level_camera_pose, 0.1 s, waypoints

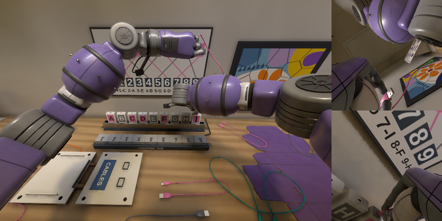R 155 325 504, 45 88 15, 22 -27 94, 0, tips 9 42 122, 16 54 126, 6 45 63, -10 43 56. L 96 42 444, 61 5 79, -79 0 61, 4, tips 17 -34 107, 18 -60 107, 6 -45 63, -10 -43 56. Base. Head 0 33. Camera 442, 0 54 84, 100 0 0
R539581376545588515522473594000t500500500i500500500m500500500r500500500 L524511361561505579421500561004t500500500i500500500m500500500r500500500 B500500500 E500500

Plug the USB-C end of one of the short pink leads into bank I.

R539586375549586513535467588000t509524489i506470484 L524511361560506580420501560000t500495498i500504498r500501500 B500500499 E499500
